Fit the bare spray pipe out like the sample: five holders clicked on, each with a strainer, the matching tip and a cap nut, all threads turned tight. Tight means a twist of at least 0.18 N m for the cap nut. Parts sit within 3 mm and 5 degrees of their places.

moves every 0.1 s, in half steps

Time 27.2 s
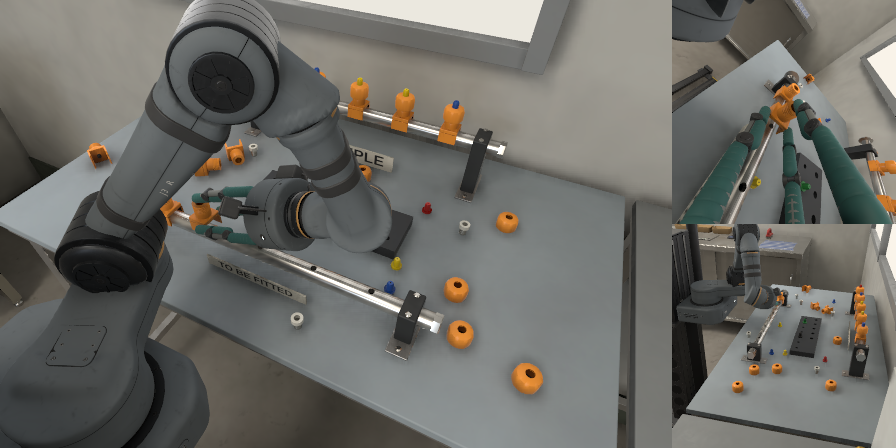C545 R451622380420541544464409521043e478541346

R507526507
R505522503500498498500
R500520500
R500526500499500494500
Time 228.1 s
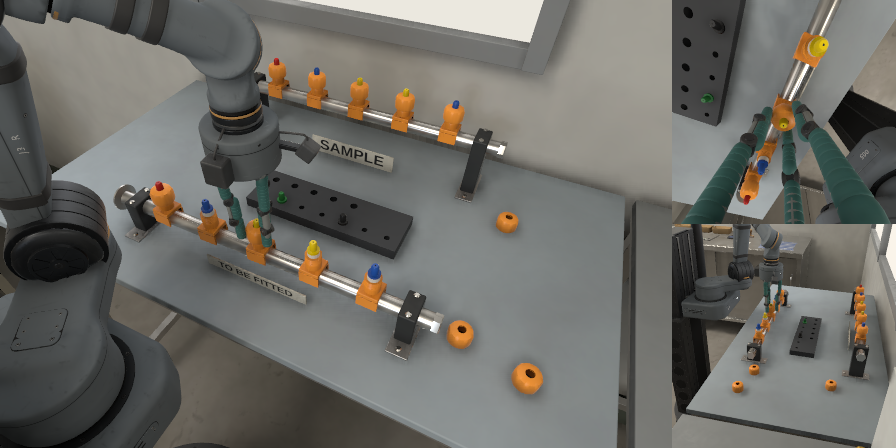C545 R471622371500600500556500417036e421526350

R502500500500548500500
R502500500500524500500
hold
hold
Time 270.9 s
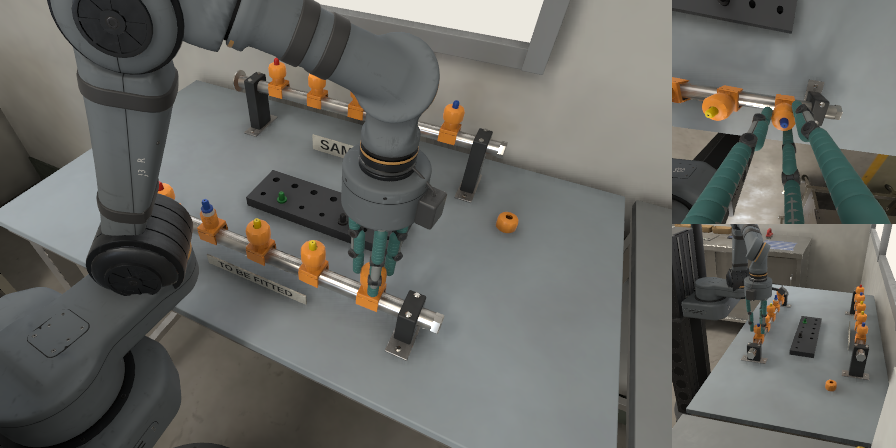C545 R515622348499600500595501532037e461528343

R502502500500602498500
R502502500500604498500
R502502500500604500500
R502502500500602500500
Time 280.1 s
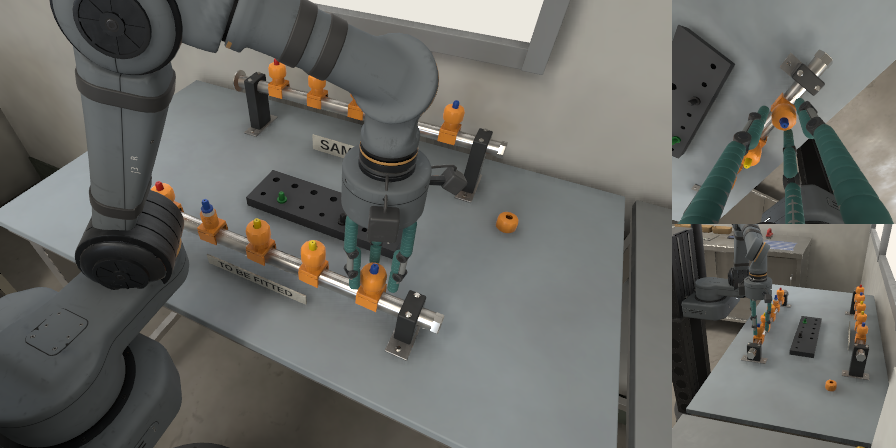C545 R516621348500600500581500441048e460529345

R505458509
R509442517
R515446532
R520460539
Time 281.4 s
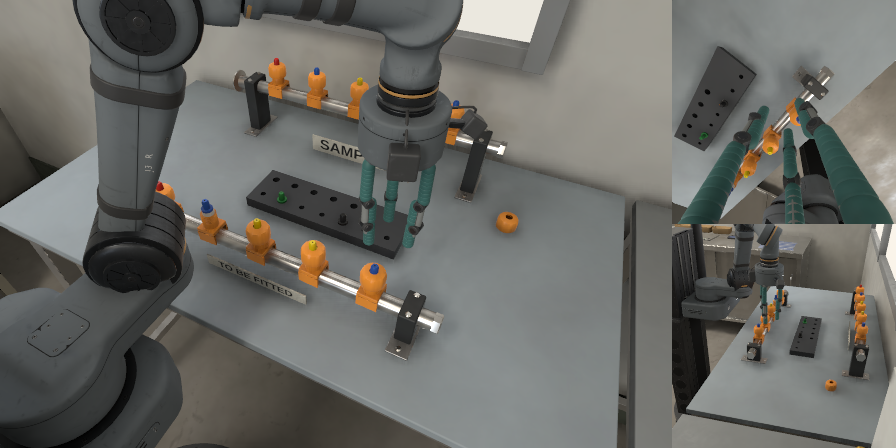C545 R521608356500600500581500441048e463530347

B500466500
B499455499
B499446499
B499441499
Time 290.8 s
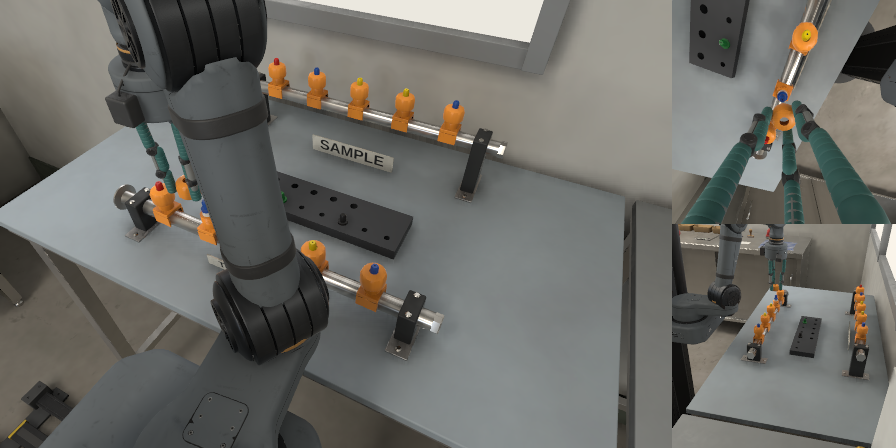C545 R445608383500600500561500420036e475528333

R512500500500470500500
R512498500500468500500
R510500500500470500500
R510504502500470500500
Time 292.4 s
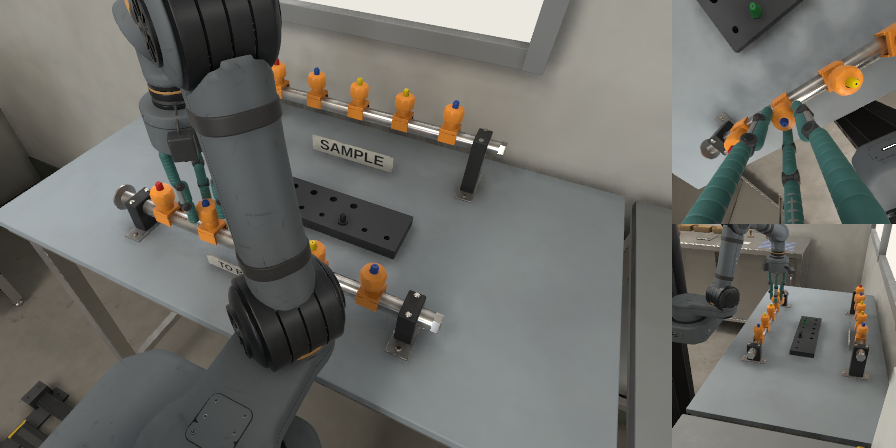C545 R449621384500600499596500472037e478529336

R500506500502462500500
R500506500500468500500
R500506502500482500500
hold
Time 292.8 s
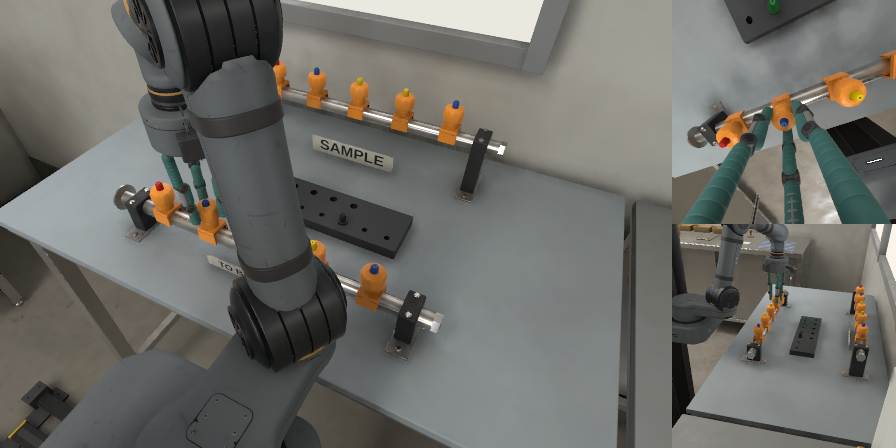C545 R449621383500600500599500488036e478529336

hold
R500504502500518500500
R500504502500544500500
R500504502500572500500
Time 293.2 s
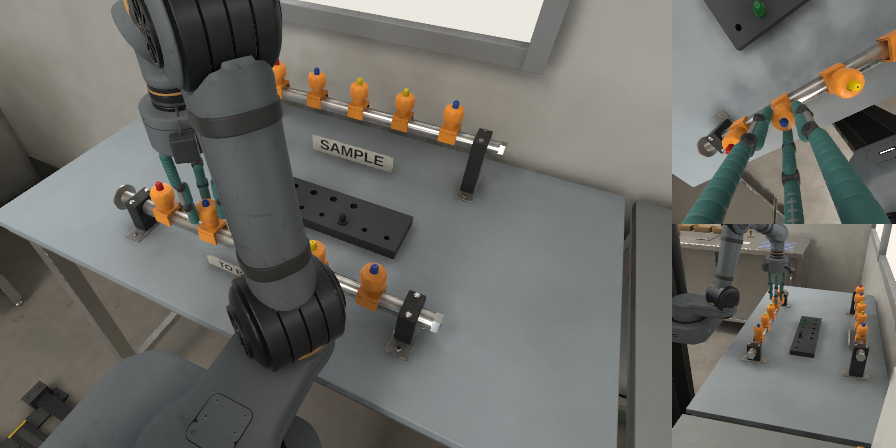C545 R449621383500600500594500467036e478529336

R500504502498592500500
R498504502498602500500
R498504502500604500500
R500504502500604500500
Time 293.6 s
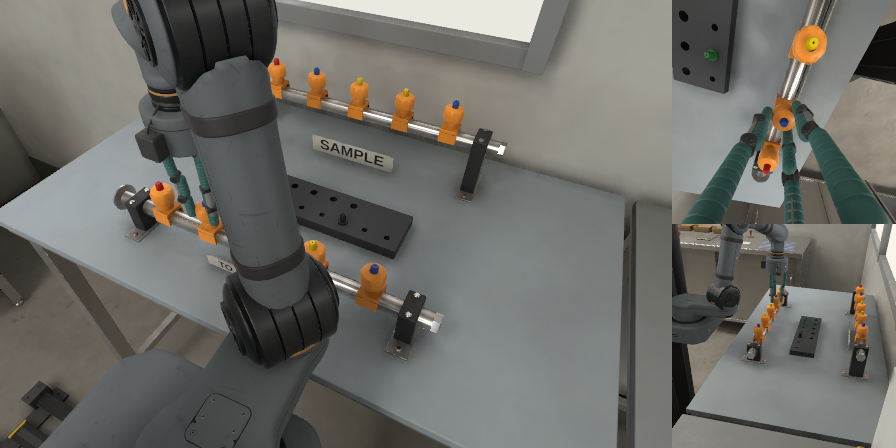C545 R449621383500600500546500411036e477528335

R500504502498604500500
R500504502498604500500
R498504502500604500500
R498504502500602500500
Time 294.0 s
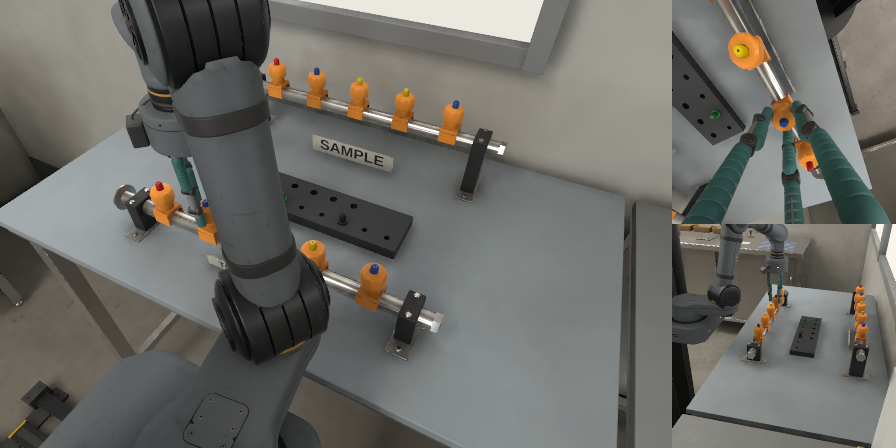C545 R449622383500600500470500405036e476528335

R500504502498602500500
R500504502500604500500
R500502502500604500500
R500502502500604500500
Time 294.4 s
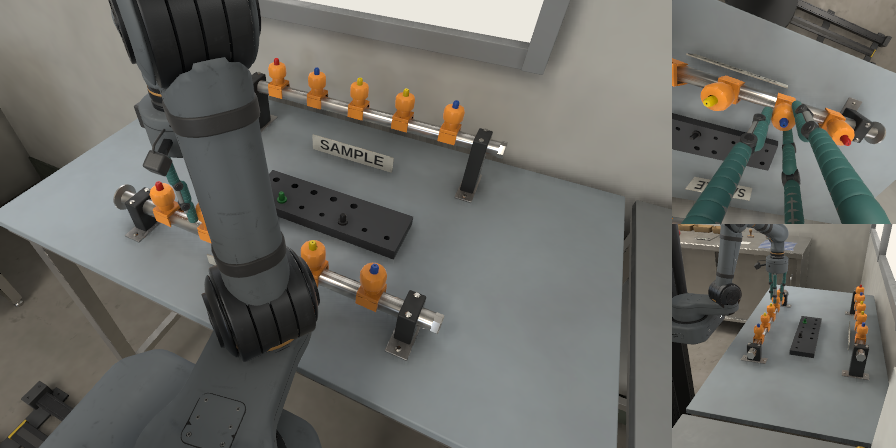C545 R449622383500600500412500453036e474527334

R500502502500604500500
R500502502500604500500
R500502502500604500500
R500502502500604500500
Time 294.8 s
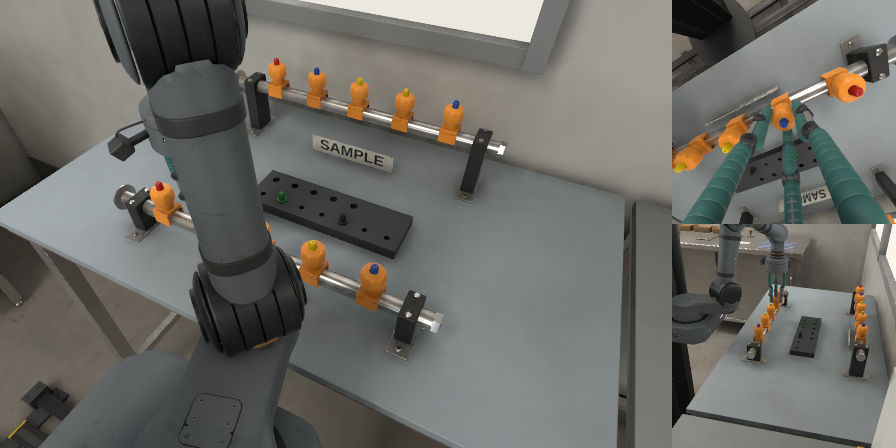C545 R449622383500600500404500529036e472527333

R500502502500604500500
R500502502500602500500
R500502502500602500500
R500502502500602500500
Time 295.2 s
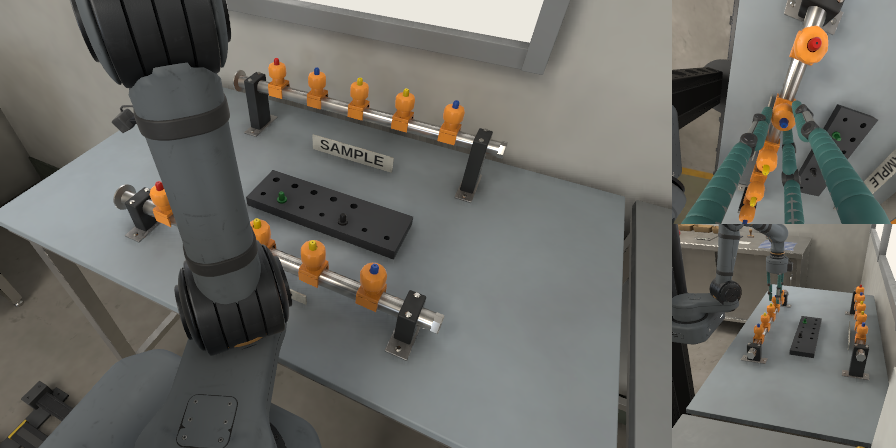C545 R449622383500600500452500588036e469527332

R500502502500602500500
R500500502500604500500
R500500502500602500500
R500500502500602500500e490500500
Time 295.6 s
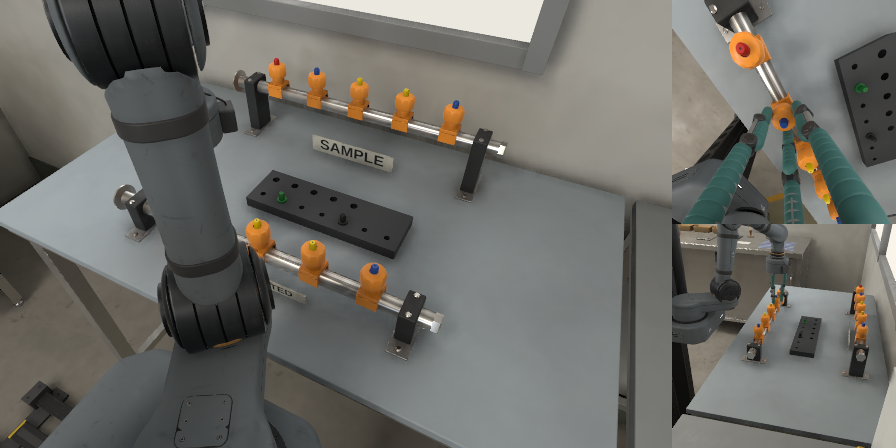C545 R449622383500600500529500596036e466526331

R498500502500602500500
R498500502500600500500
R498500502500596500500
R500500502500572500500
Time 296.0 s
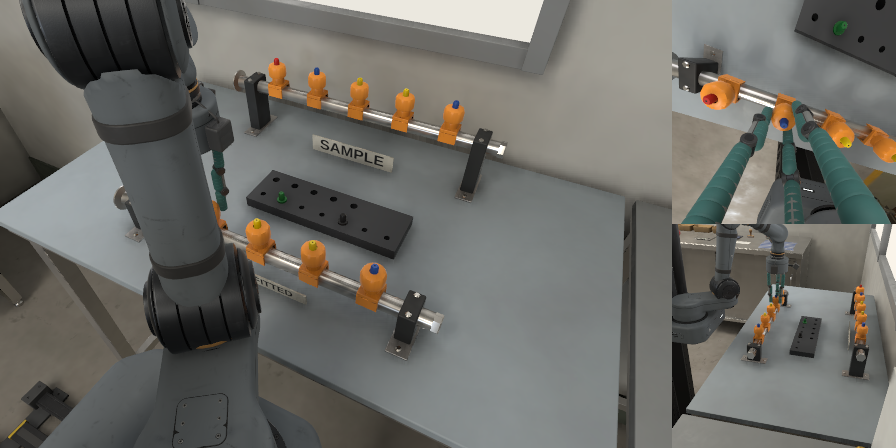C545 R449622383500600500586500552036e463526331

R500500502500546500500
R498500502500522500500
hold
hold
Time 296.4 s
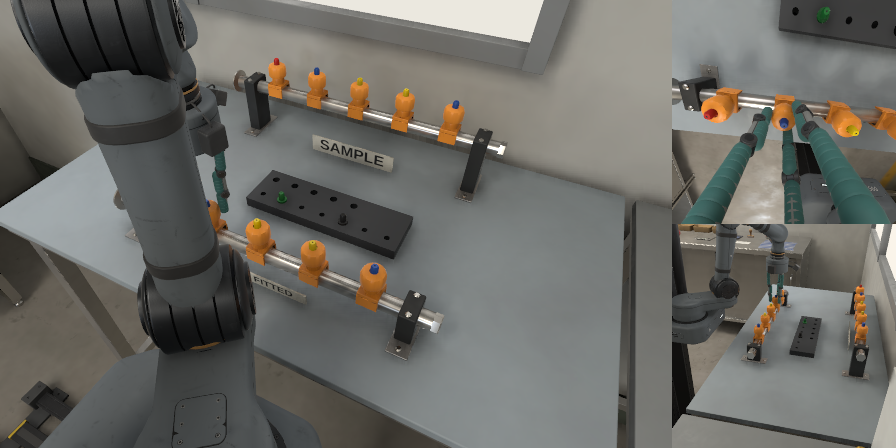C545 R449622383500600499592500538036e462526331

R500500502500500500510
hold
hold
hold
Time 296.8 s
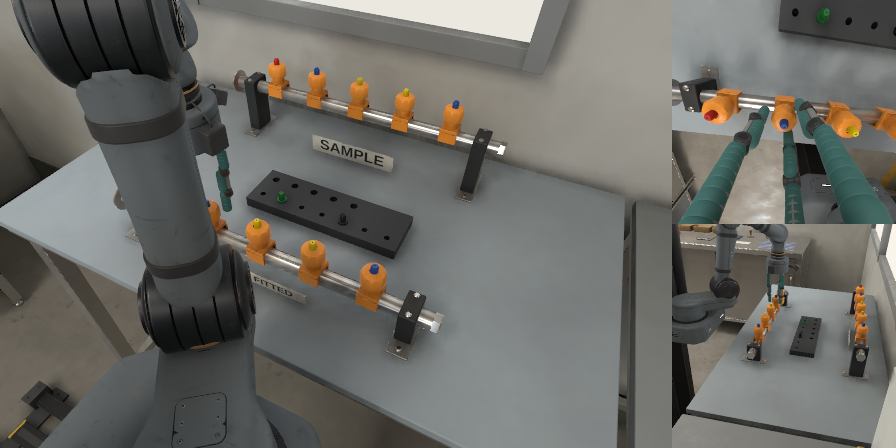C545 R449622384500600499592500538046e462526331

R498500500500496500500
R498500500500478500500
R500500500502456500500
R502500500502428500500
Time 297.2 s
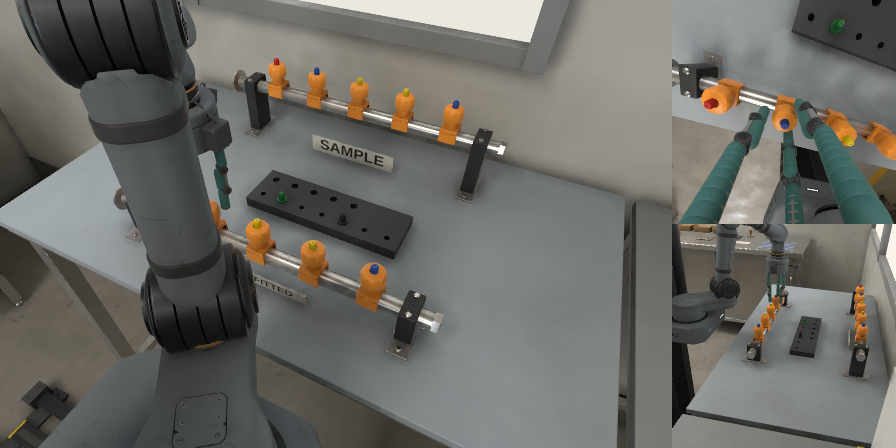C545 R449622384500600500580499559046e462526331

R502500500500406500500
R500500500500400500500
R500500500500398502500
R500500498500398502500
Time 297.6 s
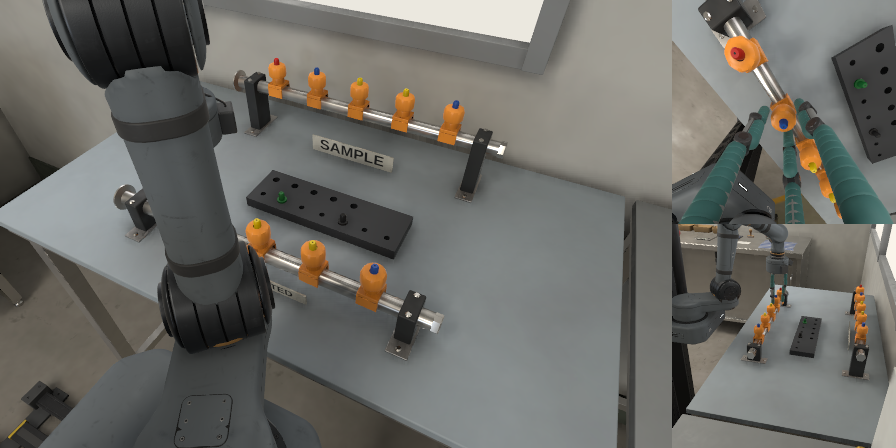C545 R449622384500600500516500599046e466526331

R500500500500398500500
R500500500500398500500
R500500500500398500500
R500500500500398500500
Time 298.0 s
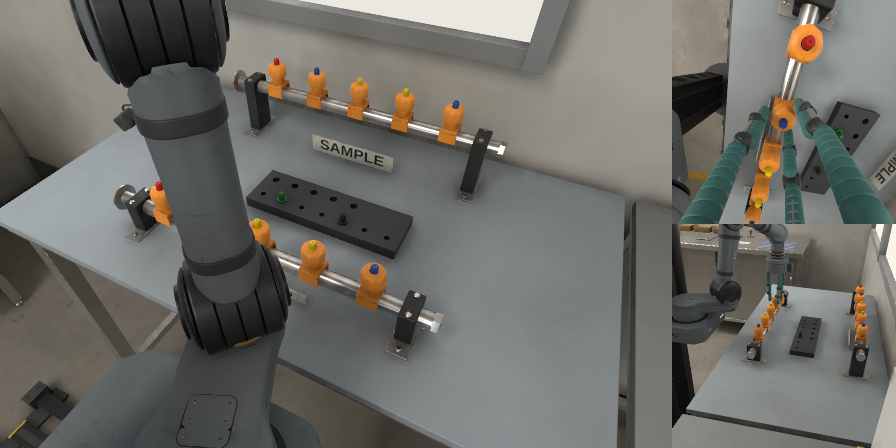C545 R449622384501600500441500581046e469527332

R500500500500398500500
R500500500500396502500
R500500500500396502500
R500500500500398500500
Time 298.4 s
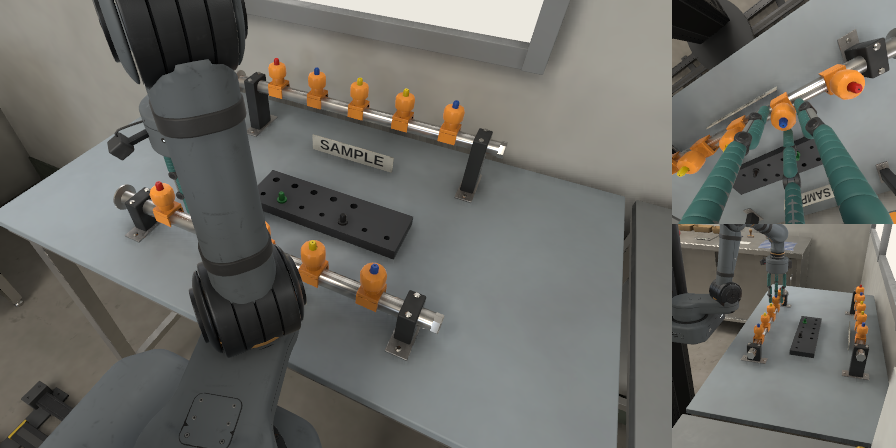C545 R449622384500600500401500515046e472527333

R500500500500398500500
R500500500500398500500
R500500500500398500500
R500500500500398500500
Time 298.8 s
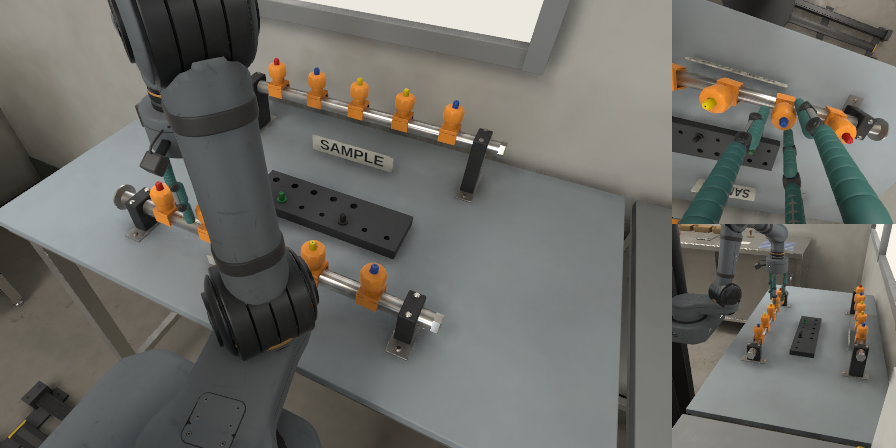C545 R449622384500600500420500440046e474527334

R500500500500398500500
R500500500500396500500
R500500500500396500500
R500500500500398500500
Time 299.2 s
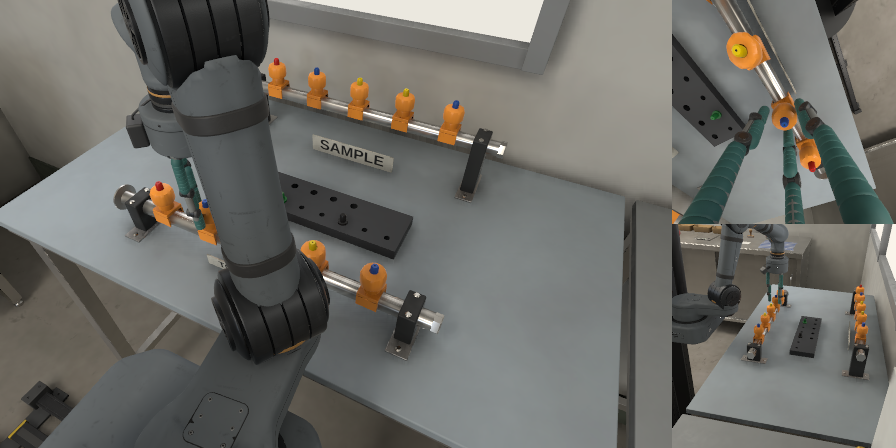C545 R449622384500600500486500401046e475528335

R500500500500398500500
R500500500500398500500
R500500500500402500500
R500500500500426500500
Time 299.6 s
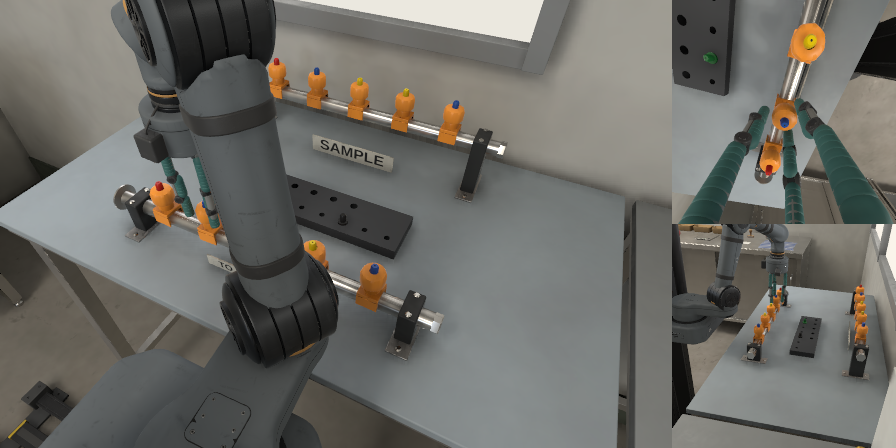C545 R449622384500600500557500418046e477528335

R500500500500452500500
R500500500500478500500
R500500500500494500500
hold
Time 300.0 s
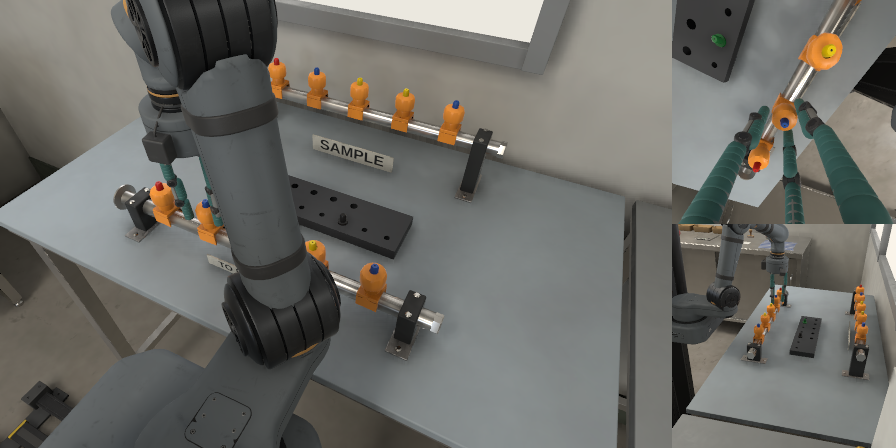C545 R449622384500600500569500428046e477528336

R500500500500500500487
hold
hold
hold
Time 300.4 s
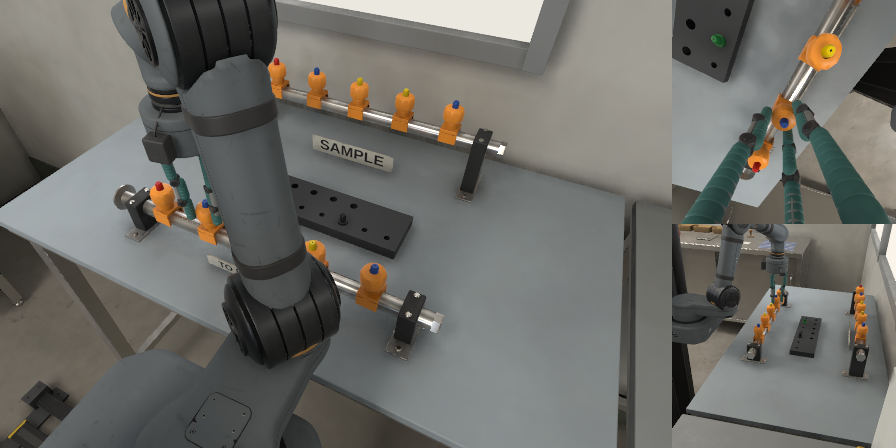C545 R449622384500600500569500427038e477528336

hold
hold
R500500502500504500495
R500500502500522500500
